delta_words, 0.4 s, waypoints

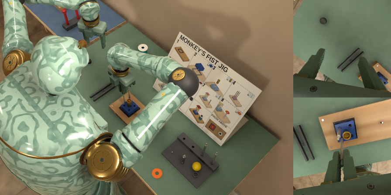R -92 996 718, 0 100 -1, 68 0 -74, 7. L -221 959 946, 0 100 1, 95 0 -32, 66. Base. Camera 1158, 0 83 56, 100 -1 0

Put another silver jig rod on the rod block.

R right 1 down 15 close 7 L right 0
